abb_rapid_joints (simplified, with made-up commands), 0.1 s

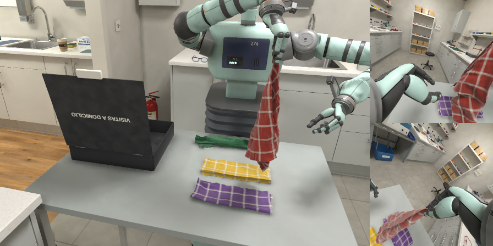R joints 105 21 -51 71 101 -115 91, 528 80 432, 1 -2 -100, 97 25 0, 0, tips 12 35 105, 14 47 106, 6 37 54. L joints 42 84 -52 119 44 -18 119, 497 220 228, 21 -83 -51, -97 -25 1, 12, tips 13 -22 104, 13 -56 105, 6 -37 62. Torso joints 312. Base. Camera 1309 -8 598, -89 -18 -43, -20 98 1
T_ROB_R: MoveAbsJ [105.5,20.6,-51.3,70.7,100.9,-115.5,90.7], v10, fine, tool0;
T_ROB_R: g_MoveTo 0.0;
T_ROB_R: Set_thumb [12.2,35.0,105.4];
T_ROB_R: Set_index [13.8,47.2,106.5];
T_ROB_R: Set_middle [5.7,37.2,54.3];
T_ROB_L: MoveAbsJ [41.6,84.3,-51.9,119.1,44.5,-17.5,119.2], v10, fine, tool0;
T_ROB_L: g_MoveTo 11.9;
T_ROB_L: Set_thumb [12.6,-22.0,104.0];
T_ROB_L: Set_index [12.7,-56.3,105.4];
T_ROB_L: Set_middle [5.6,-36.8,62.4];
Set_torso [312.3];
Set_base [0.0,0.0,0.0];

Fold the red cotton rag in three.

T_ROB_R: MoveAbsJ [106.8,21.7,-53.9,70.2,102.6,-118.5,98.5], v150, fine, tool0;
T_ROB_R: g_MoveTo 0.1;
T_ROB_R: Set_thumb [13.5,45.4,102.1];
T_ROB_R: Set_index [15.5,35.0,102.2];
T_ROB_R: Set_middle [5.7,37.2,54.2];
T_ROB_L: MoveAbsJ [33.7,78.8,-41.1,124.4,37.9,-32.2,131.4], v500, fine, tool0;
T_ROB_L: Set_thumb [12.6,-22.1,104.0];
T_ROB_L: Set_index [12.6,-56.2,105.4];
T_ROB_L: Set_middle [5.6,-36.9,62.4];
Set_base [0.1,0.0,0.0];
